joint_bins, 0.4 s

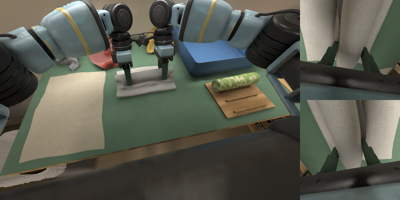R joints 124 24 -92 75 104 -100 -38, 554 -143 33, -30 0 -95, 95 -2 -30, 52. L joints 125 2 -93 58 106 -98 -34, 554 3 32, -29 1 -96, -96 1 29, 52. Torso joints 301. Base. Head -12 58. Camera 214 -14 387, 52 -11 -85, -21 -98 0

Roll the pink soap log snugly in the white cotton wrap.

124 128 130 128 139 119 130 115 123 127 131 125 137 117 130 115 128 128 128 128 128 128
